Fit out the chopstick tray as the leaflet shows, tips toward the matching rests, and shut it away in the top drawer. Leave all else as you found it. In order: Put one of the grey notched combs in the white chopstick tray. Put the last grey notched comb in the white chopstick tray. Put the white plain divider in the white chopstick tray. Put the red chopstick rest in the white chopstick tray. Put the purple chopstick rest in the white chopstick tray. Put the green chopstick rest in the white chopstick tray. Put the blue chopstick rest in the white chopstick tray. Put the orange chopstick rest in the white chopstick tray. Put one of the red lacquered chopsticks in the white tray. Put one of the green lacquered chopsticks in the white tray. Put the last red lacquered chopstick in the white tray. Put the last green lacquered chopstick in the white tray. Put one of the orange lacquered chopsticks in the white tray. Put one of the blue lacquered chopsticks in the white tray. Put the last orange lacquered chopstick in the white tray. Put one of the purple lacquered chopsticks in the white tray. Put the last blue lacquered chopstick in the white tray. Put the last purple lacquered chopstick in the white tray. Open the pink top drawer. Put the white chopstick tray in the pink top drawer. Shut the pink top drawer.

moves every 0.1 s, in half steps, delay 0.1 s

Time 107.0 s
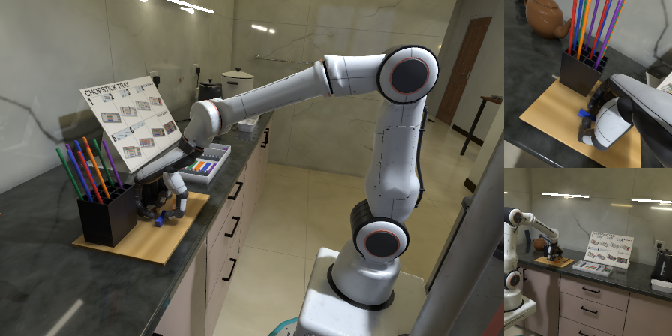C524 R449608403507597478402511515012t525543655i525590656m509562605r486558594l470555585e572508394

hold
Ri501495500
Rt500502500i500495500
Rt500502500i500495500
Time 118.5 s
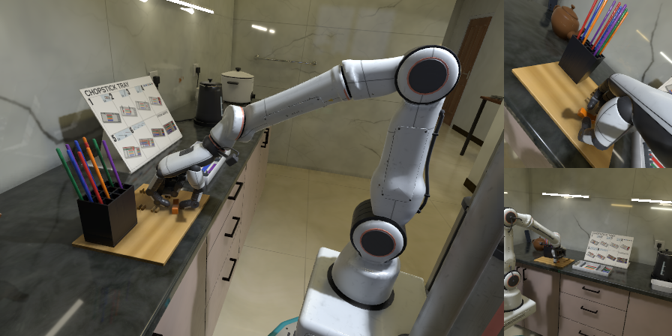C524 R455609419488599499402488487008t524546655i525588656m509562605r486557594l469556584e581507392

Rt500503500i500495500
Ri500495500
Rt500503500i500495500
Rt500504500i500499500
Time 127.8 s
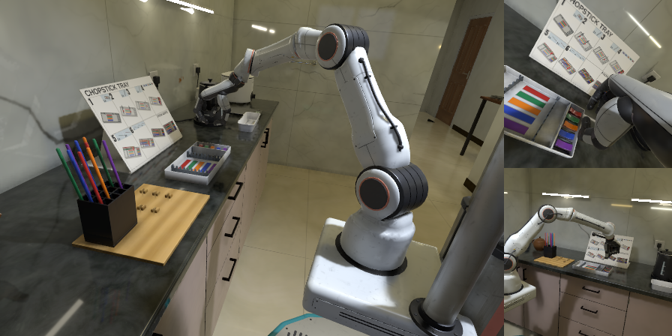C524 R466581531495600502404495526009t525545655i525588657m509562605r486557594l470556584e555499440

Rt500498503i499504505
Rt499484515i496520517
Rt499465522i495543521
Rt500450516i497549512
Rt500462506i501532502
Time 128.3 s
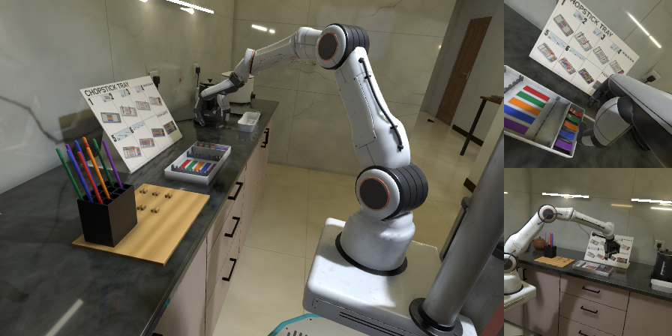C524 R466581531495600502404495526037t524528671i521611675m509562605r486557594l470556584e555499439

Rt498476499i502514499
Rt497490498i501507498
Rt498494498i500505499
Rt499497499
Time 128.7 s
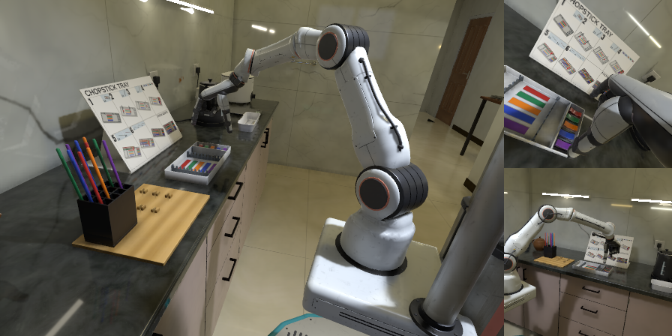C524 R466581531495600502404495526095t522487676i522645677m509562605r486557594l470556584e555499439

hold
R498496492t500508501i500490502
R493488467497502501500t500514502i500488502
R487480436496506502500t500515501i500490501
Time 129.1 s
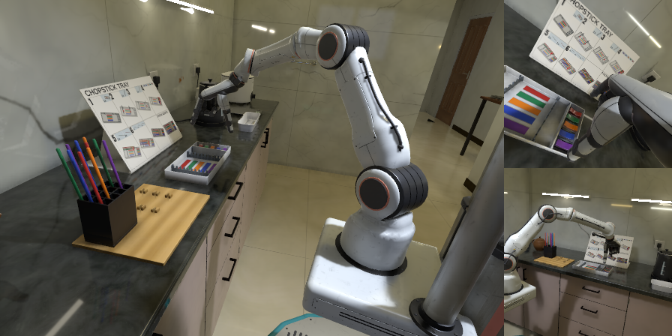C524 R465581531495600502404495526096t521486676i522646677m509562605r486557594l470556584e555499439

R482472407495508504500t500512500i500491500
R478468388491510506500t500510500i500489500
R476468379490512505500t500512500i500489500
R476468379487514506500t500512500i500489500
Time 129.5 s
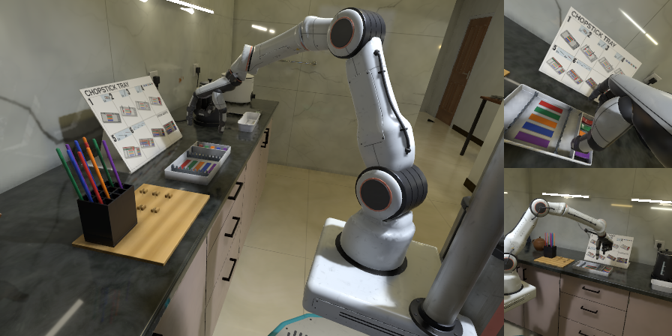C524 R461576512492600497406493532071t522504677i522630678m509562605r486557594l470556584e558491426

R475468381485514505500t500510500i500489500
R475468381484514506500t500509500i500489500
R477468382486514507500t500509500i500489500
R478468380483516508500t500509500i500488500
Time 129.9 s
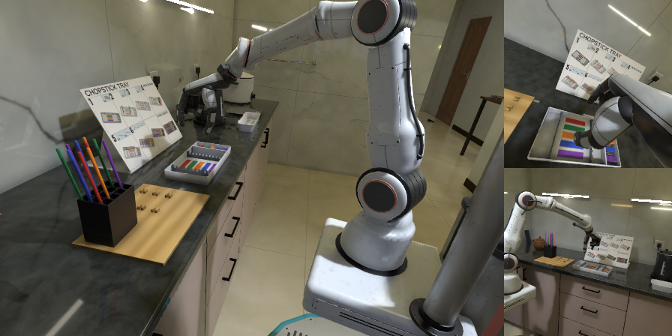C524 R455570486486598489410492543050t521517677i522616678m509562605r486557594l470556584e565484411

R477468382484516506500t500509500i500488500
R476468384484516506500t500509500i500488500
R477468382483516508500t500510500i500487500
R478468380483516508500t500511500i500487500
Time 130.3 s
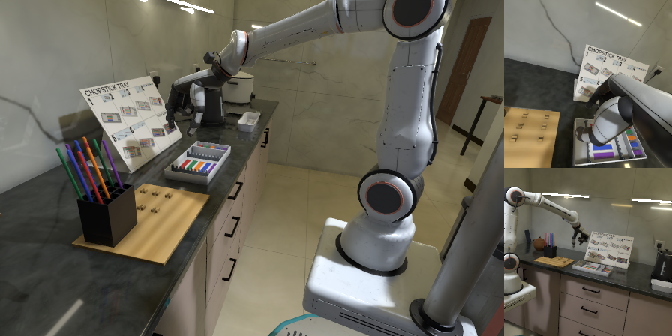C524 R450563459479596480417493555032t521529677i522601678m509562605r486557594l470556584e574480398

R477470382483516508500t500511500i500487500
R475468381483516508500t500511500i500493500
R475468381484516506500t500512500i501493500
R476468379486514507500t500502499i501495499r500500499
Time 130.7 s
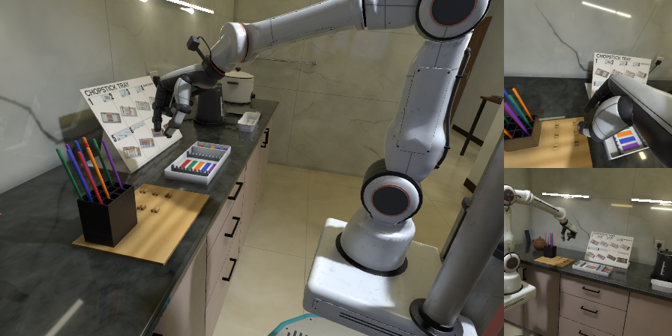C524 R444556433470591473425495566011t522542677i522586679m509562605r486557594l470556584e584480391

R478470380486514507500t500505498i501490498m500500497r500500497l500500498
R478470383486512507500t499500500i500499500m500500501r499500500l500500501
R476470384487510506500t500505499i500497499m500500499r500500499l501500500
R476472391488510504500t501508498i501495498m500500496r500501497l501501497
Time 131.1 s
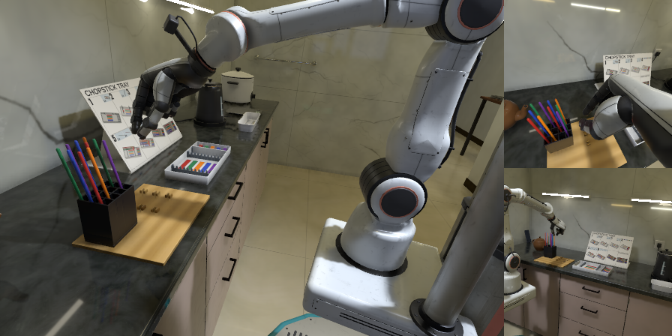C524 R438549406462587468433498575000t521549676i523578677m509562604r486557592l469556583e589480391

R480478413491508503500t500502500i499503500m500500501r500500501l501500500
R488484437493504503500r500500502
R495492468494500501500t499497502m500500503l500500502
Rl500500501
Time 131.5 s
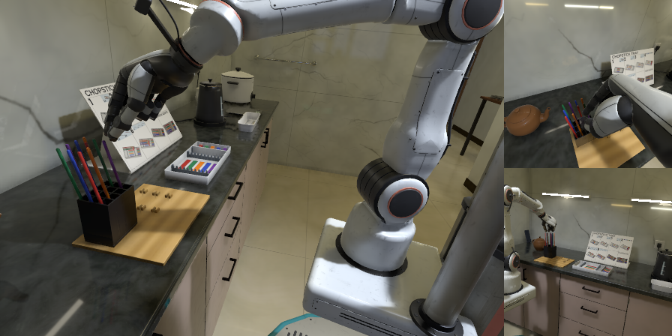C524 R434544386457584466439500579000t522552676i523580677m509562605r486557593l470556584e587480392

hold
R502498504
R497498498
R478504483
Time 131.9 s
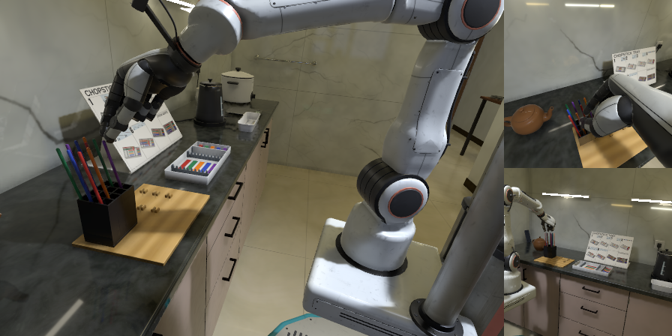C524 R434544385458583465438502578000t521551677i523581678m509562605r486557594l470556584e587480392

R459510468
R450514463
R459516468
R477520480
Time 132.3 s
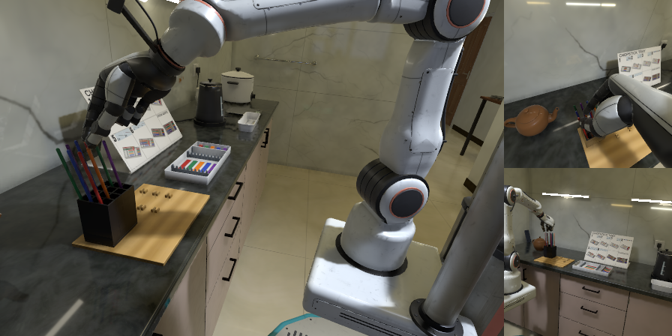C524 R427546380458584465438502578000t521551677i523581678m509562605r486557594l470556584e578480391

R496522495
R505522503
R507520504i500501501
R505512503
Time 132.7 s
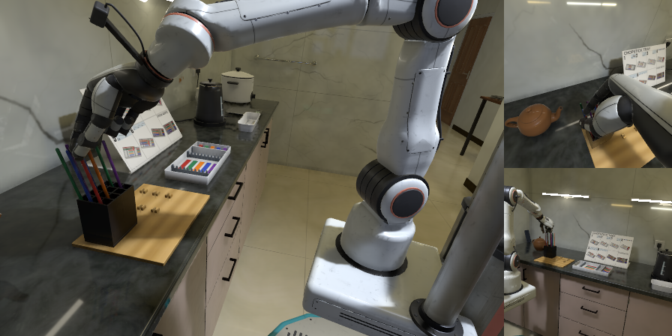C524 R423551377458584465438502578000t521551677i523581678m509562605r486557594l470556584e574480390

Ri500501501
hold
Rt500504500i500496500
Rt500506500i500494500
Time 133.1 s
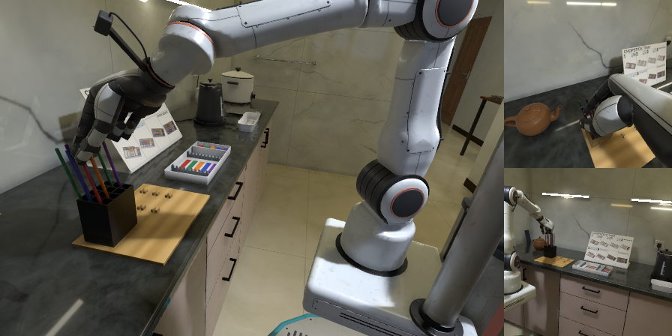C524 R423553377458583465438502578000t521551677i523582679m509562605r486557594l470556584e575480390

Ri501494500
Rt500501499i500497499
R502498501t501503498i501496498m500500498r500500498l500500499
Rm500500497r500500497l500500497
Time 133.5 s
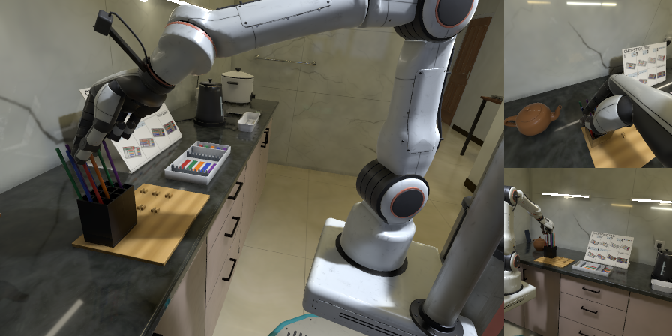C524 R423553377458583465438502578000t521554677i523578679m509562605r486557594l470556584e575480390

Ri500498499m500500496r500500496
Rm500500497r500501497l501500497
hold
hold
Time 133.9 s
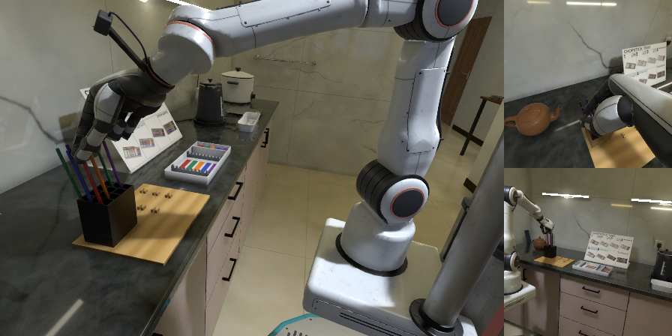C524 R423553377458583465438502578000t522554676i523578678m509562602r486557590l469556582e575480390

hold
R502498504
hold
hold
Rt500502500m500500499r500500499
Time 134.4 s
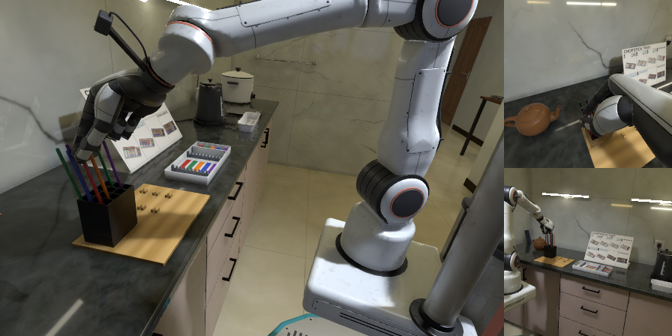C524 R423553377458583465438502578000t522554676i523578678m509562601r486558589l470556580e575480390

Rt500501500i500498500
Rt500500499i500501500m500500501r500500501
Rt500499500m500500501r500500501
Rt500498500i500502500
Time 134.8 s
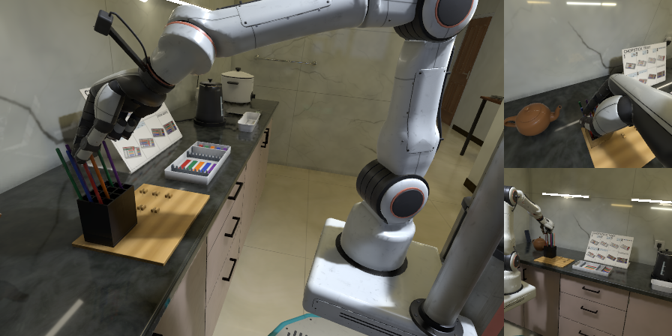C524 R423553377458583465438502578000t521553676i523579679m509562601r486558589l470556580e575480390

Rt500498500i499502500
hold
Rt501500500i499502500
Ri500502500
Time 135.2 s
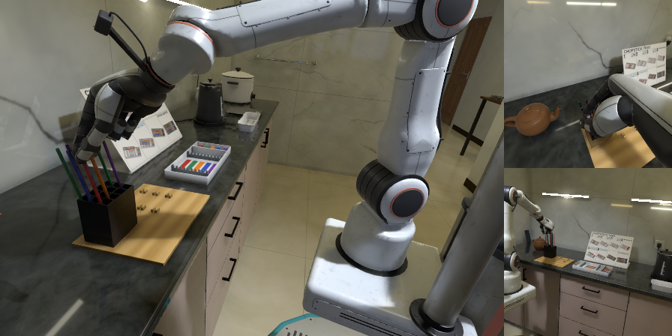C524 R423553377458583465438502578000t521551676i523580678m509562601r486558590l470556580e575480390

Rt500501500i500502500
R503498502t499500500i500501500m500500504r500500504l500500503
Rt499504500i500496500l500500504
R502498504
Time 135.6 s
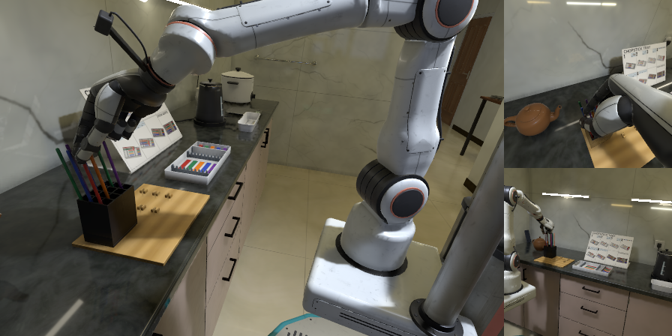C524 R423553377458583465438502578000t522552676i523581678m509562602r486558590l470556581e575480390

Rt500504500i500495500
Rt500501499i500498499
Rm500500498r500500498l500500498
Rm500500496r500500497l500500497
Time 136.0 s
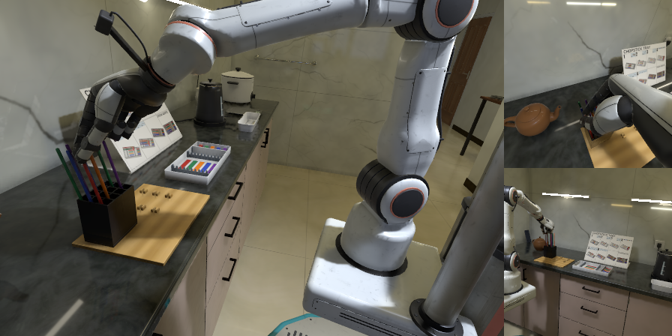C524 R423553378458583465438502578000t521553676i523578678m509562605r486558594l470556584e575480390

Rt501503500r499500496
Rm500500497
hold
hold
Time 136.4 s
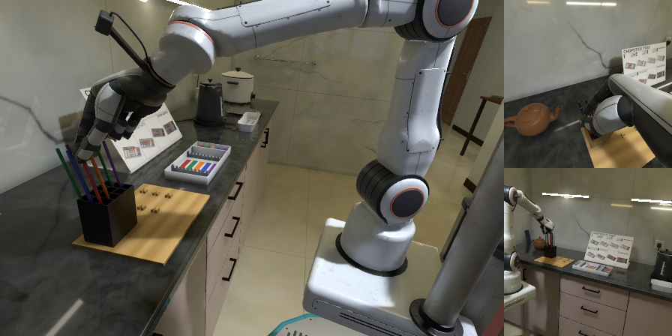C524 R423553378458583465438502578000t521554677i523579678m509562601r486557590l469556581e575480390

Rt500502499i500497499l501501499
Rt500505498i501494498m500500498r500501498l501501498
Rt500507498i501492498m500500496r500501496l501501497
Rm500500496l501501497
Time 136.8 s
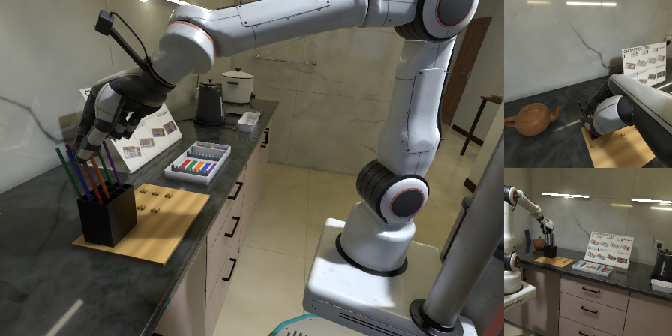C524 R423553378458583465438502578000t521554676i523578678m509562599r486558588l470557580e575480390

Rm500500496r500501496l501501497
R500488500t501507498m500500496r500501496l500501497
R498476499m500500496r500501496l500501497
R498466496m500500496r500501496l500501497
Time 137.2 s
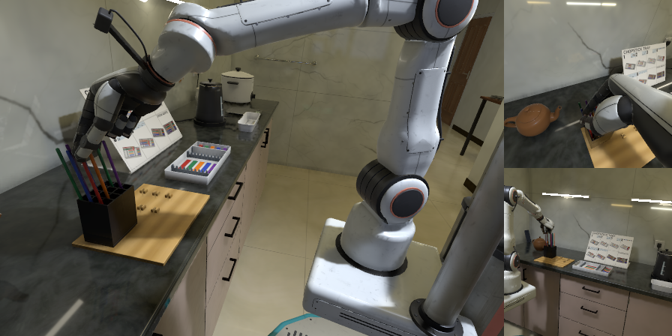C524 R423551377458583465438502578000t521554677i523577678m509563594r486559584l469558576e575480390

R498462496
R498474499m500501497r500502498l500501498
hold
hold
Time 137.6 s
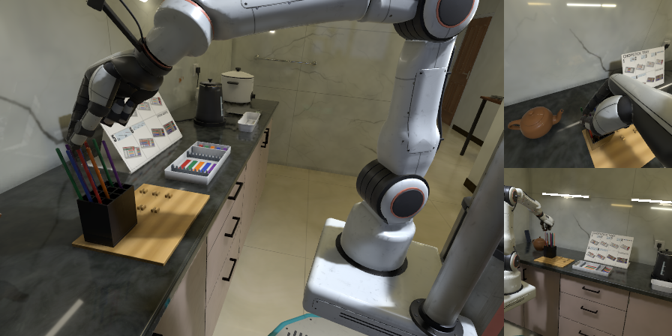C524 R422545377458583465438502578000t521554677i523577678m509563590r486560580l469559573e575480390

R502498501
R502492501
R497466498
R492432495
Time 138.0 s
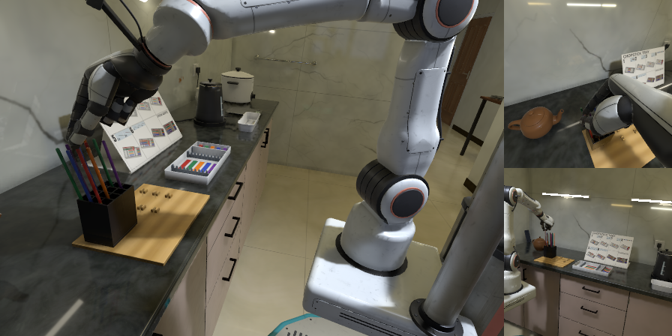C524 R422545377458583465438502578000t521554677i523577678m509564589r486561580l469560572e575480390

R487400491
R488388492
R517408504
R548440522
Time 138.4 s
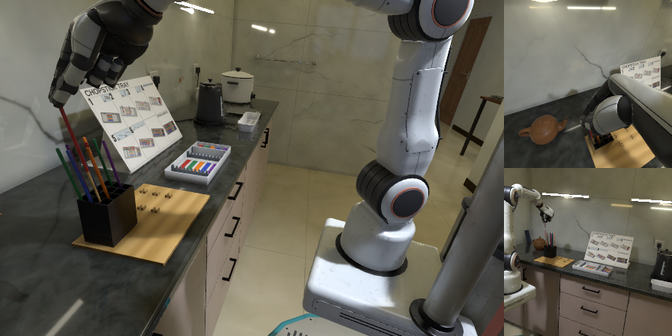C524 R420524375458583465438502578000t521554677i523577678m509564589r486561580l469560572e573480390

R561488549507498500500
R554526574515496495500
R533556588527494489500
R518572597536492485500
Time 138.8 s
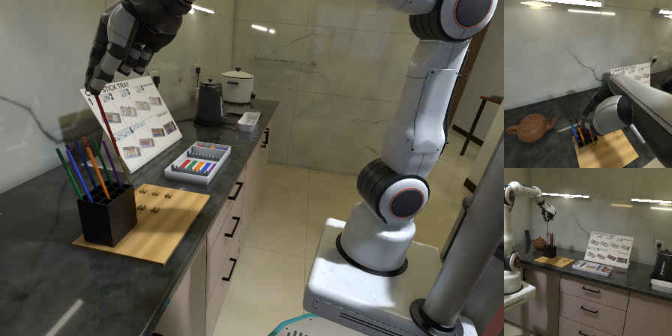C524 R431524387460587471436497577000t521554677i523577678m509564589r486561580l469560572e583480392

R509580596544490484500
R507580595549488484500
R506582593551488483500
R508582594553488482500
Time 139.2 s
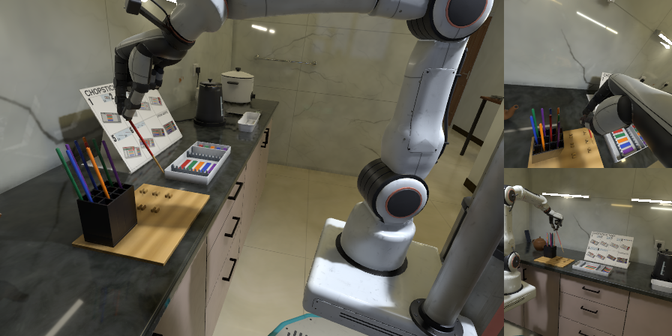C524 R433541410473596498429481568000t521554677i523577678m509564589r486561580l469560572e582480392

R508584594555488481500
R507584591555488481500
R509584589554488483500
R507582588553488485500
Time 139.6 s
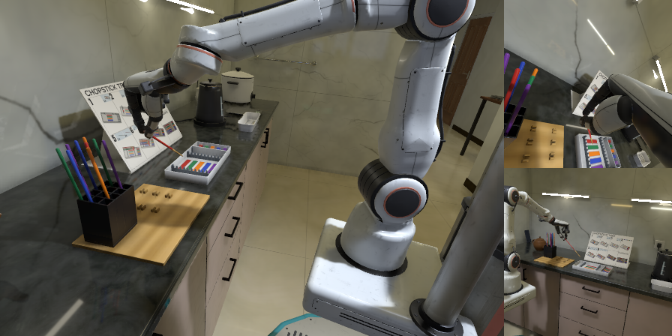C524 R435559432485593535419469550000t521554677i523577678m509564589r486561580l469560572e575480392

R508582586550488485500
R510586590549488484500
R510586590545490486500
R509586592541490489500
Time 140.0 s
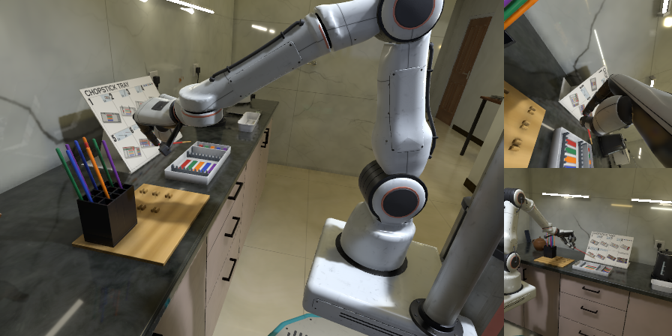C524 R438576453492576564411465530000t521554677i523577678m509564589r486561580l469560572e564482394

R507570576532492492500
R508556560520494494500
R505530532511496498500
hold
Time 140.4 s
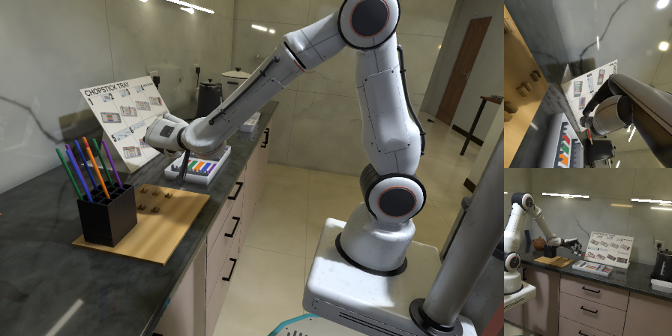C524 R439590470493563578408466519000t521554677i523577678m509564589r486561580l469560572e550486399

hold
R501500498
R502502501
R503514502493500503500
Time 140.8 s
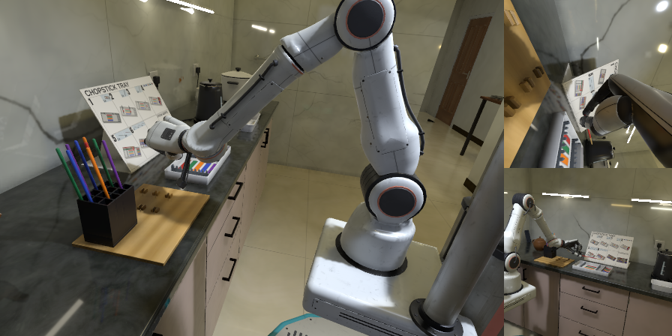C524 R439590470492562578408466518000t521554677i523577678m509564589r486561580l469560572e549487400

R505532503485498505500
R505536503486498503500
R503530502490498501500
R502522501494500501500
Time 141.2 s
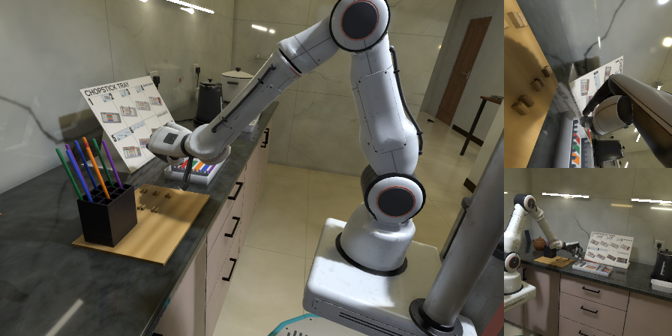C524 R439597470491568573408466520000t521554677i523577678m509564589r486561580l469560572e548488401

R503518499
R501510498
hold
R503498499
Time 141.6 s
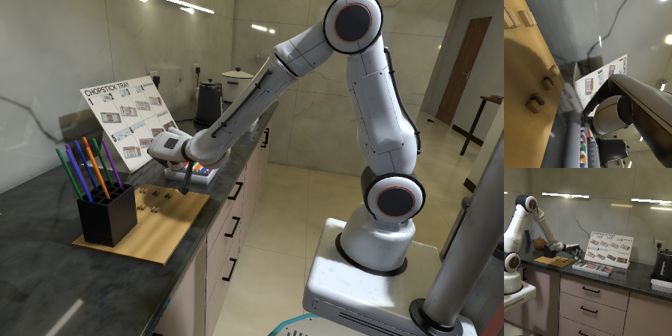C524 R439601470491569572408466521000t521554677i523577678m509564589r486561580l469560572e545489402

hold
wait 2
Rt501505499i501496499
Rt500501500i500499500
Rt500499500i500501500
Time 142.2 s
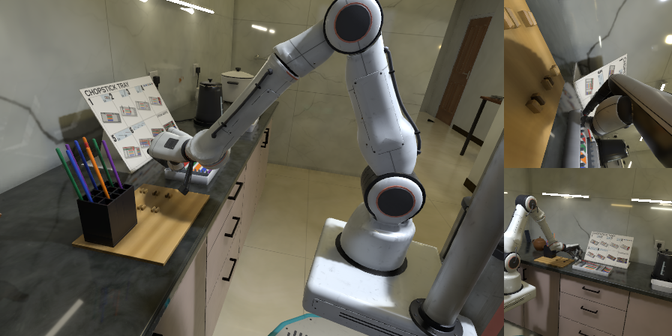C524 R439601470491569572408466521000t521554677i523578678m509564589r486561580l469560572e545489402

Rt500498500i500501500
R502498501t500498500i500502500
Rt500497500i499503500
Rt500496500i499504500
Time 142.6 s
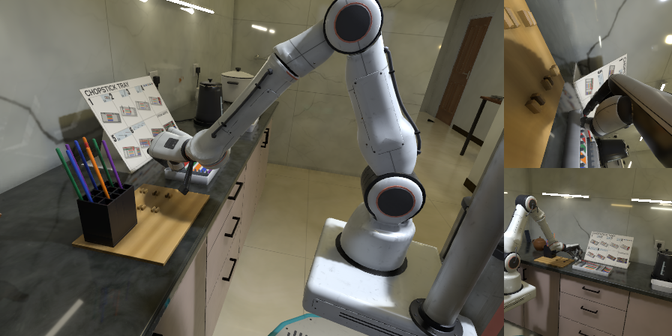C524 R439601470490569572408466521000t521552677i523579679m509564589r486561580l469560572e545489402

Rt500498500i499504500m500498504r500499502l501497503
Rm500496506r500495505l500498504
Ri500502500m500500508r500497509l501497508
R501488498t500502500i500499500m500500505r500499505l500500505
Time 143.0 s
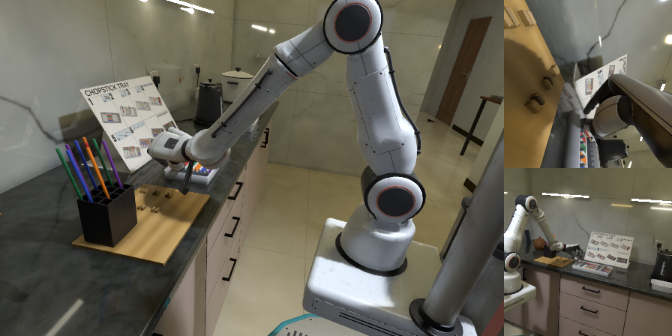C524 R439601470490569572408466521002t521549677i522583678m509561594r486558584l469557576e545489402

R502462494m500500504r500500503l501500503
R501436479495502504500m500500503r500500503l501500502
R498426451481508511500m500500503r500498504l500500502
R497424428467514517500m499500503r500500503l500500502
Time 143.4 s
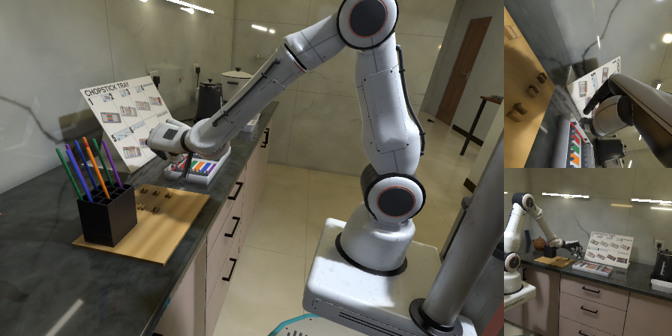C524 R439594468490570571409465522000t521551677i522582678m509561599r486557589l469557580e551486400

R494426417460518521500m499500503r500500503l500500502
R496432418457520522500m500500503
R497436424454522523500m500501503l501499502
R499440428451520523500
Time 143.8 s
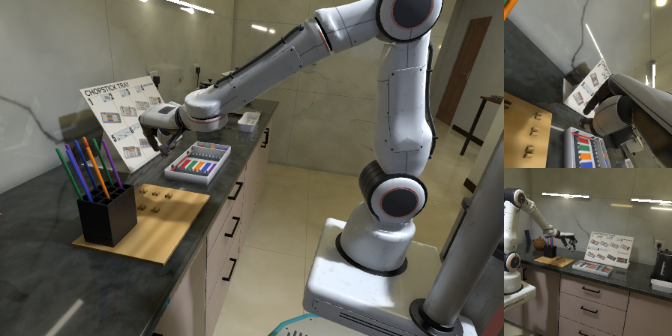C524 R438579450485585551419460543000t521551677i522582678m509561603r486557593l469557583e564482394

R498442430453520524500
R499442432454520523500m500500501
R499446435454520523500
R499444432454520523500
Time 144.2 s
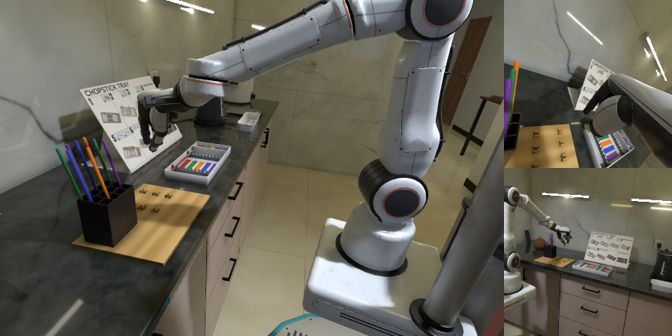C524 R436565431472594519436467570000t521551677i522582678m509562605r486557593l470556584e574480392

R499446428454520523500
R500444423454518523500
R499440418455518521500
R498444422462516518500
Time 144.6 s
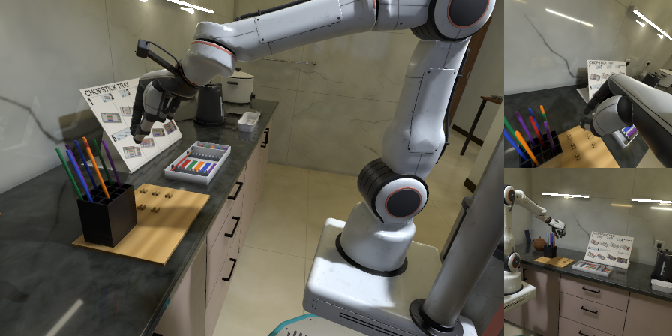C524 R435553413456590493453483587000t521551677i522582678m509562606r486557593l470556584e583480392

R497456438472512513500
R499470458481506507500
R500486481489502502500
hold
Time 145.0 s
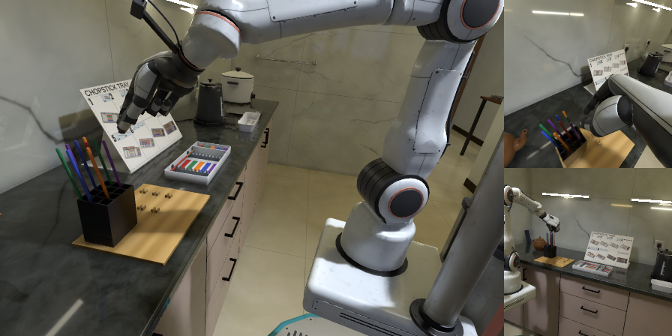C524 R434544401448583482461495592000t521551677i522582678m509562606r486557593l470556584e586480392

hold
R502500501
R492502497
R468506486
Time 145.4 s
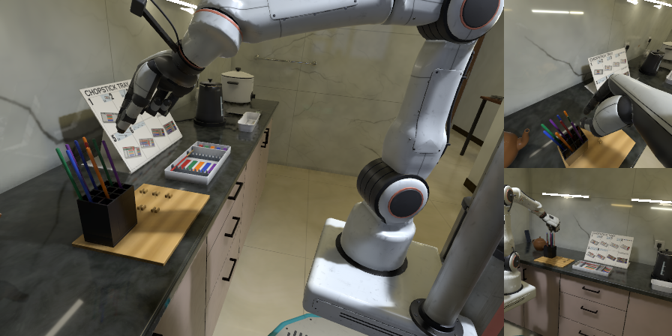C524 R434544400448583481461497592000t521551677i522582678m509562606r486557593l470556584e587480392

R448510478
R444514476
R454516482
R475520491
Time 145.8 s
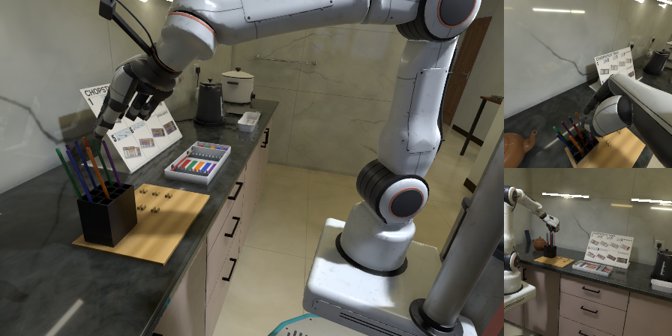C524 R423547396448583481461497592000t521551677i522582678m509562606r486557593l470556584e576480391

R496522499
R507522504
R507520504
hold
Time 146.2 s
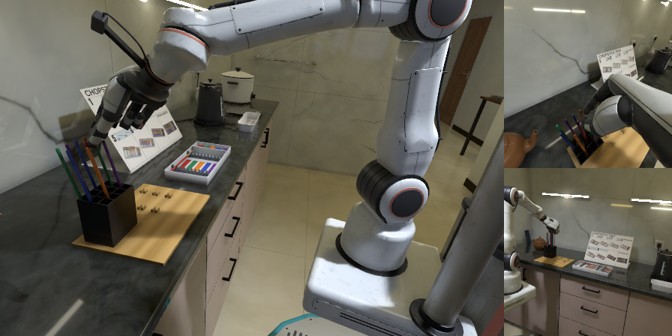C524 R421552395448583481461497592000t521551677i522582678m509562606r486557593l470556584e572480390

hold
hold
Rt501501500i501495500
Ri501494500
